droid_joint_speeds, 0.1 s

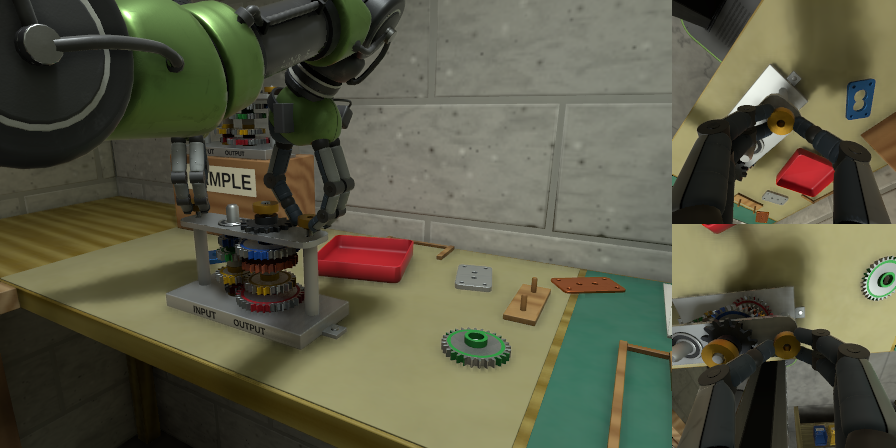R joints 1 -4 112 41 -104 101, 430 -154 149, 0 0 -100, 0 -100 0, 18, tips 0 -17 144, 12 19 146, -12 19 146. L joints -37 -1 108 -39 -94 -112, 431 41 148, 0 0 -100, 78 62 0, 19, tips 0 17 143, 12 -19 146, -12 -18 146. Torso joints 792. Base. Camera -14 -484 286, 81 53 -26, 54 -84 -2

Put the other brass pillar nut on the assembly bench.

[0.00, 0.02, 0.14, 0.02, -0.12, 0.11, 0.97, 0.000, 0.000, 0.000, 0.000, 0.000, 0.000, 0.000, 0.000, 0.000, 0.02, 0.02, 0.13, 0.01, -0.09, -0.15, 0.97, 0.000, 0.000, 0.000, 0.000, 0.000, 0.000, 0.000, 0.000, 0.000, 0.000, 0.000, 0.000, 0.00]
